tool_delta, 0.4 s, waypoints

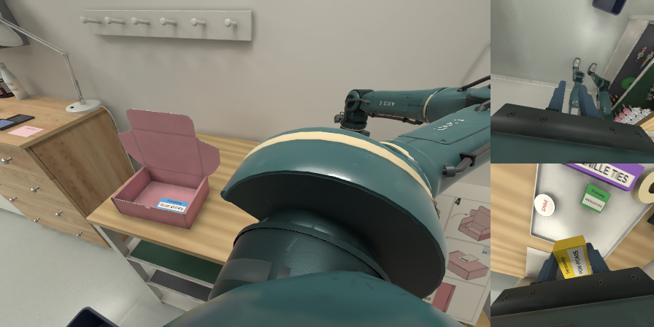R 314 411 499, -3 99 -15, 96 8 28, 50. L -484 380 -168, 23 97 -8, 34 -1 94, 26. Base. Head -66 39. Camera 1402, 0 63 78, 100 0 0

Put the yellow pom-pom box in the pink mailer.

R522388452506500440494 L500500500 B500500500
